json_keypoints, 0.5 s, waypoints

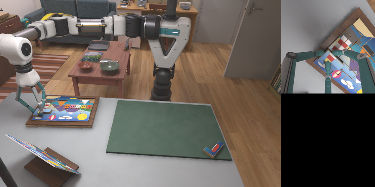R 557 -519 40, -1 0 -100, -44 90 0, 25, tips 0 -19 199, 16 10 199, -17 10 199. Base. Camera 1127 24 615, -81 -13 -58, -18 98 4
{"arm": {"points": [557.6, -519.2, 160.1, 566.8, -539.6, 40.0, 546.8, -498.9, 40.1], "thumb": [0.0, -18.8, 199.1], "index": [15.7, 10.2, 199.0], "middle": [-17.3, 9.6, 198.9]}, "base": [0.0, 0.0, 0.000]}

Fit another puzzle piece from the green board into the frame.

{"arm": {"points": [564.7, -533.0, 155.0, 563.6, -532.9, 34.0, 550.0, -505.6, 38.1], "thumb": [0.0, -17.0, 199.5], "index": [13.2, 9.4, 198.2], "middle": [-15.0, 8.5, 199.0]}, "base": [0.0, 0.6, 0.000]}
